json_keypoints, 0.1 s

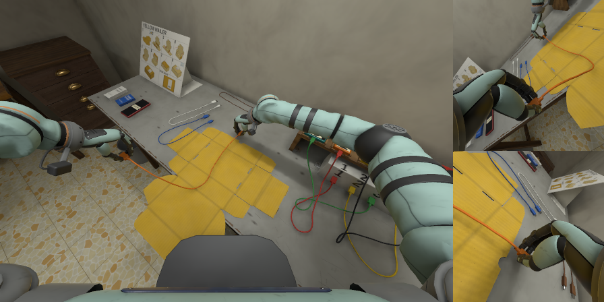R 583 -61 43, 0 0 -100, 71 70 0, 6, tips 13 29 104, 21 47 105, 5 48 105. L 368 291 182, 0 0 -100, -84 55 0, 11, tips 13 -25 105, 20 -49 106, 6 -49 105. Base. Head 0 48. Camera 122 1 536, 59 0 -81, 0 -100 0
{"right": {"points": [582.8, -60.1, 163.3, 574.2, -69.7, 43.3, 592.6, -51.6, 43.3], "thumb": [12.7, 29.1, 103.8], "index": [20.5, 47.0, 105.2], "middle": [5.1, 48.1, 104.6]}, "left": {"points": [368.0, 290.9, 302.2, 355.0, 299.3, 182.1, 381.2, 282.2, 182.2], "thumb": [13.4, -25.2, 104.7], "index": [20.1, -49.1, 105.6], "middle": [6.4, -49.2, 105.3]}, "base": [0.0, 0.0, 0.000], "head": [-0.001, 0.839]}

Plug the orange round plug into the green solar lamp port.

{"right": {"points": [566.1, -61.6, 209.1, 559.4, -69.6, 89.1, 572.7, -54.6, 89.1], "thumb": [14.7, 46.7, 96.9], "index": [18.2, 37.7, 101.4], "middle": [4.6, 40.3, 100.6]}, "left": {"points": [379.0, 259.3, 318.3, 371.5, 265.7, 198.3, 386.3, 252.3, 198.3], "thumb": [14.8, -47.3, 96.7], "index": [17.9, -38.0, 101.4], "middle": [5.0, -38.1, 100.2]}, "base": [0.0, 0.1, 0.001]}
